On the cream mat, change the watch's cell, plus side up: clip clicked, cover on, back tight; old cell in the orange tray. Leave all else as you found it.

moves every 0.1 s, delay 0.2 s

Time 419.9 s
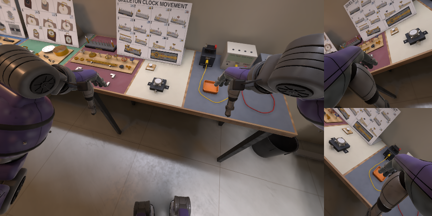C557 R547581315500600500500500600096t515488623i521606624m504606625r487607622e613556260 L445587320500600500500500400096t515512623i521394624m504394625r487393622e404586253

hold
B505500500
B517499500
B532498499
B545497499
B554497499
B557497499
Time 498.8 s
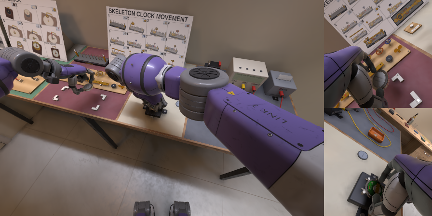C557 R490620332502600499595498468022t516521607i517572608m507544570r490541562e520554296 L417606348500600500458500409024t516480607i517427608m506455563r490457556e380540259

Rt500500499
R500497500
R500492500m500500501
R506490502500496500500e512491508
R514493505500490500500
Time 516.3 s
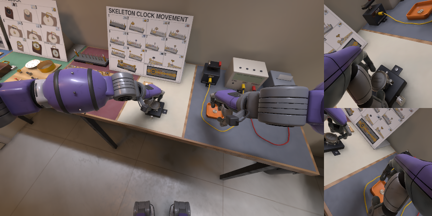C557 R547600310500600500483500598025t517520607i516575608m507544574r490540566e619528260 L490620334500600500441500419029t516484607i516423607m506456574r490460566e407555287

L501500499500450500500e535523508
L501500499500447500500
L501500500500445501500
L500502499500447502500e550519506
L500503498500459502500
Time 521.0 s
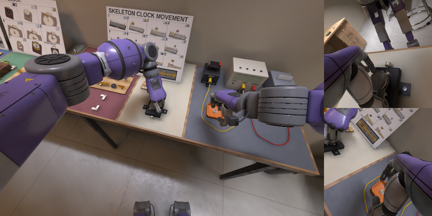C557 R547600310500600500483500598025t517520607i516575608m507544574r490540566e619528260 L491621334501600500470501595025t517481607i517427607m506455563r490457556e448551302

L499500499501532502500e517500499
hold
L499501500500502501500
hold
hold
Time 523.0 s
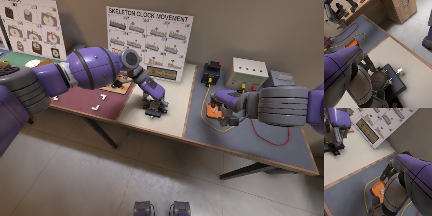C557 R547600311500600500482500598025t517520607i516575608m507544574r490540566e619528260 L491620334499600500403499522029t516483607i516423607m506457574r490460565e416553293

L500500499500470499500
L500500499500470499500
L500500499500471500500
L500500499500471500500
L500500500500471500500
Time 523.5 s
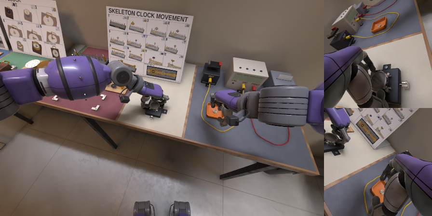C557 R547600311500600500482500598025t517520607i516575608m507544574r490540566e619528260 L491620334500600500406500465029t516483607i516423607m506457574r490460566e408549289

L500500500500470500500
L500500501501470500500
L500500500501469500500
L500500500500467500500e509517498
L500500500500462500500
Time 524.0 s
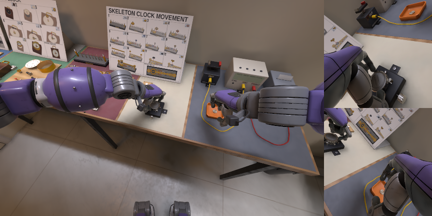C557 R547600310500600500483500598025t517520607i516575608m507544574r490540566e619528260 L490620334500600500433499426029t516483607i516423607m506457574r490460566e407555287

L500500500500456500500
L500501499500451500500e535523507
L500500500500447501500
L500500500500446501500
L501501498500448501500e550519506
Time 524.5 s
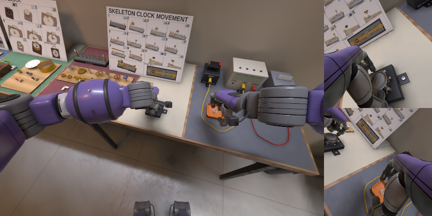C557 R547600311500600500482500598025t517520607i516575608m507544574r490540566e619528260 L490620334501600499501499400029t516483607i516423607m506457574r490460566e417566287

L501503498500459502500
L501504499499474502500
L500504499499487501500
hold
hold
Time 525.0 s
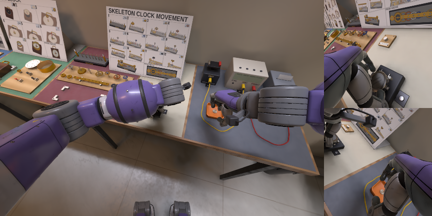C557 R547600310500600500483500598025t517520607i516575608m507544574r490540566e618528260 L490621333500600500572500430029t516483607i516423607m506457574r490460566e438575289

hold
L500500500500500500500t500495499i500505500
hold
Lt500495500i500505500
Lt500497500i500503499
Lt501490498i502510497m500500498r500499498
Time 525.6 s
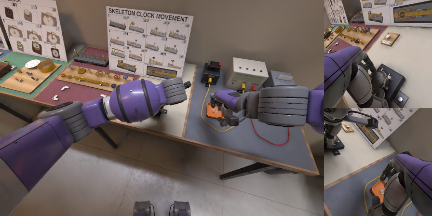C557 R547600311500600500483500598025t517520607i516575608m507544574r490540566e619528260 L490621333500600500575500433025t516481607i516426608m506457574r490460566e439575289

Lt501483495i503516493m500500497r500500497
L500500500500504500500t501481494i503517493m500500497r500500497
L500500501500512500500t502480493i503518492m500500497r500500497
L500500501500526500500m500500497r500500497
L500500501500542500500m500500497e461484499
L500500501500552500500m500500497r500499497
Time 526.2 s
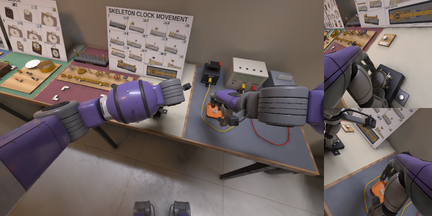C557 R547600311500600500483500598025t517520607i516575608m507544574r490540566e619528260 L490621333500600500566500425024t516480607i516426607m506456570r490459562e437575289

L500501501500556500500e451475494
L500501501500554500500m500500497r500499497
L500500501500551500500
L501500501500547499500e473476496
L501500500500538499500t501481493m500499498r500499499
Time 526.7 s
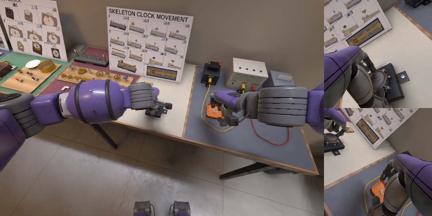C557 R547600311500600500482500598025t517520607i516575608m507544574r490540566e619528260 L490622334499600500479499402023t517480607i516426607m506456565r490458557e415565287

L501500500500533499500
L501501500500531499500
L501501499500530500500
L501501499500530500500
L501501500500530500500
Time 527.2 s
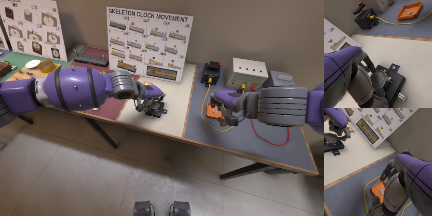C557 R547600311500600500483500598025t517520607i516575608m507544574r490540566e619528260 L490622334500600500423500436024t517480607i516426607m506455563r490457556e407553287

L500500500500530500500
L500500500500530500500
L501500499500531500500
L501500499500532500500
L501500499500534499500
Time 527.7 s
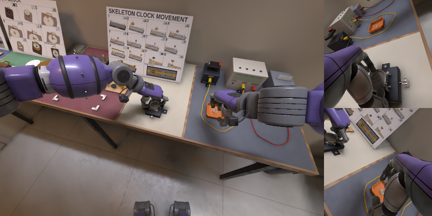C557 R547600311500600500483500598025t517520607i516575608m507544574r490540566e618528260 L490621334499600500401499486024t517480607i516426607m506455563r490457556e410548291

L501500499500539500500e529506513
L500501499500546500500
L500501499500552500500
L500501499500555500500e558497517
L500501499500556500500
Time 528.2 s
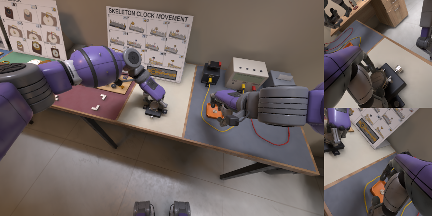C557 R547600310500600500483500598025t517520607i516575608m507544574r490540566e619528260 L491621334500600500416500555024t516480607i516426608m506455563r490457556e424553297

L500500498501557501500
L500500498501555501500
L499500498500556501500e547493499
L498500499500545502500
L498501500501523502500
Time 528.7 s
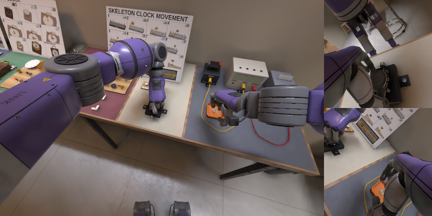C557 R547600310500600500483500598025t517520607i516575608m507544574r490540566e618528260 L491621333502600499512500599024t521480607i516426607m506455563r490457556e458550302

Lt494480492i503518493
hold
hold
Lt496489496i501509497
Lt501500500i500501500
Lt500501500i500499500
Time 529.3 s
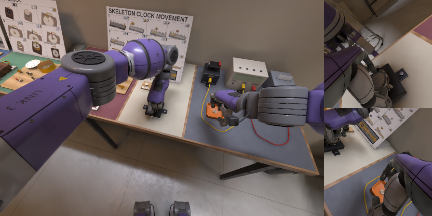C557 R547600311500600500482500598025t517520607i516575608m507544574r490540566e618528260 L491621333500600499531501595024t523481607i517427607m506455563r490457556e462550302

Lt500502500i500498500
L498501501501501500500t498502500i500497500
L499501501t499503500i499497500
Lt499504500
Lt498502500m500500502r500501501
L499495500500499500500t497500500m500501506r500501505
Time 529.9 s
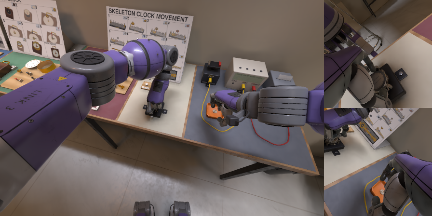C557 R547600311500600500483500598025t517520607i516575608m507544574r490540566e619528260 L491621333500600500532500595029t522484607i516424607m506455563r490457556e461550302

L499487500500497500500t496499500r500502506
L495479501500492500500t496499500i500499501m500500506r500502506
L489474500500486500500m500500506r500501505
L481473500500483500500t498499499
L473476500500481500500e457486502
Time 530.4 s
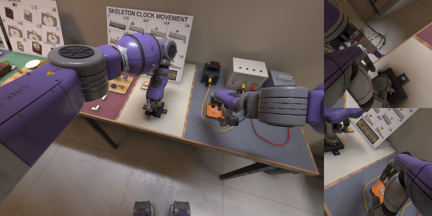C557 R547600311500600500483500598025t517520607i516575608m507544574r490540566e618528260 L490615334500600500524500597030t518485607i516423607m506456570r490460563e457547303

L469480500500481500500r500500501e457487499
L469481500499481500500e459490496
L469482500499481500500e461492493
L468482500499481500500e461492491
L471483500500482500500e465491490
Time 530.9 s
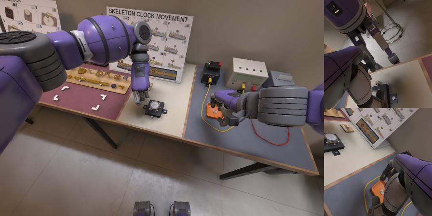C557 R547600310500600500483500598025t517520607i516575608m507544574r490540566e619528260 L475603333500600500490500599029t516483607i516422608m506456574r490460566e436541303

L475485500500484500500
L482488500500489500500
L491495500499495500500
hold
hold
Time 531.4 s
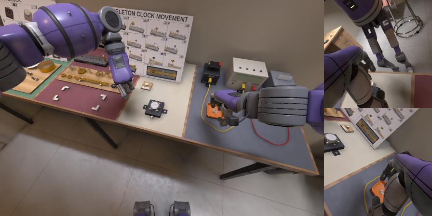C557 R547600311500600500482500598025t517520607i516575608m507544574r490540566e619528260 L462595333500600501464499593029t516483607i516422608m506456574r490460566e419537299

L500501500
hold
hold
hold
L499501500
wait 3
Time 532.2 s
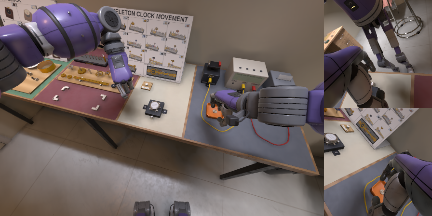C557 R547600311500600500483500598025t517520607i516575608m507544574r490540566e618528260 L462596333500600500464500593029t516483607i516422608m506456574r490460566e418537298

hold
hold
hold
hold
hold
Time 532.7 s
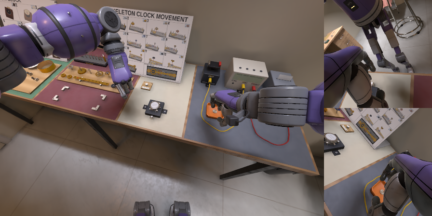C557 R547600311500600500482500598025t517520607i516575608m507544574r490540566e619528260 L462596333500600500464500593029t516483607i516422608m506456574r490460566e418537298

hold
hold
hold
hold
hold
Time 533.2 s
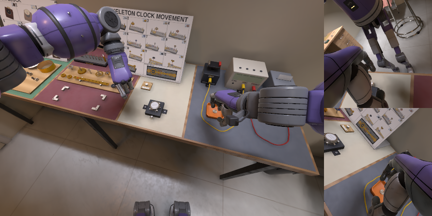C557 R547600311500600500483500598025t517520607i516575608m507544574r490540566e619528260 L462596333500600500464500593029t516483607i516422608m506456574r490460566e418537298

done
